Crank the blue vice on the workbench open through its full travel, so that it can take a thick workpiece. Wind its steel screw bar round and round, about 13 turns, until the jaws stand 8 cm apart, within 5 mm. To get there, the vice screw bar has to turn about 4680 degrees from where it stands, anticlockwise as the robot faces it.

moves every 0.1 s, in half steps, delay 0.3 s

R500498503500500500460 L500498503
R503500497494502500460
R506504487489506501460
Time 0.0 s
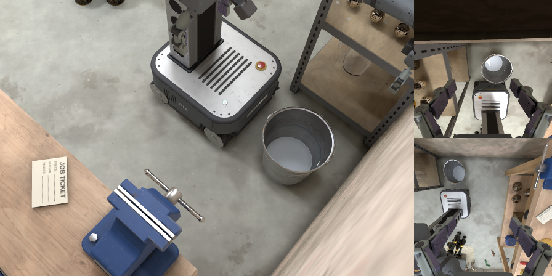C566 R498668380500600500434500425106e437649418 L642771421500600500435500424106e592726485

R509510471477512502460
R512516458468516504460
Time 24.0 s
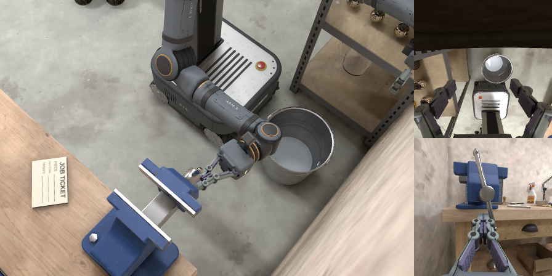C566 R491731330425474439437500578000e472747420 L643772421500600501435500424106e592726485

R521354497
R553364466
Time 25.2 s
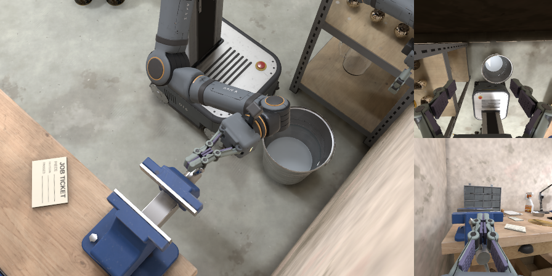C566 R495700328424474440438500578000e476740409 L642771421500600500435500424106e592726485

R539512470
R560540451
R575570440
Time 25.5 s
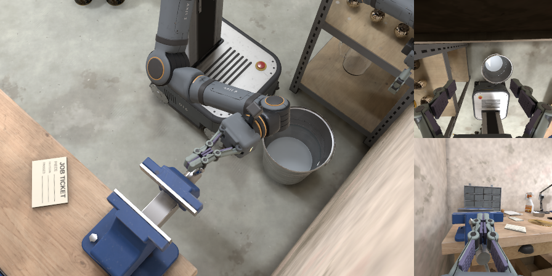C566 R495700328424474440438500578000e477740409 L642771421500600500435500424106e592726485

R565608448
R546634465
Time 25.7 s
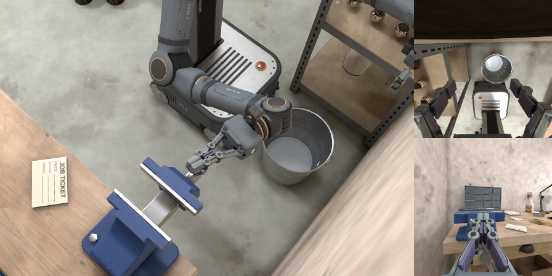C566 R497701326424474440438500579000e483741409 L642771422500600500435500424106e592726485

R508644499
R470638532
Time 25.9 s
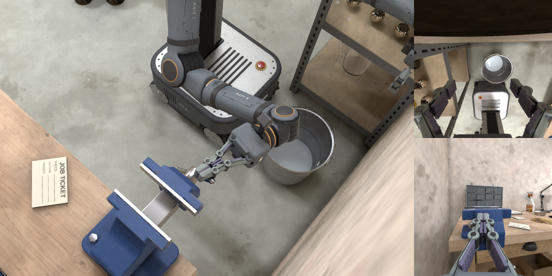C566 R502706321424473441439501579000e492743410 L642771422500600500435500424106e592726485

R433616563
R406582585
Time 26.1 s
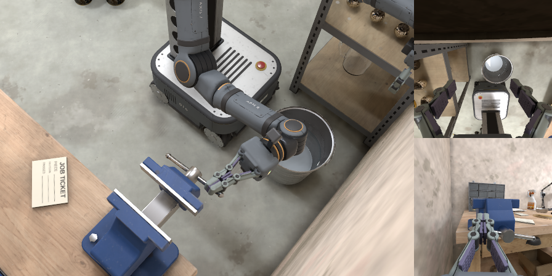C566 R506715318424473441439501579000e495744412 L642771421500600500435500424106e592725485

R391526596
R390474598
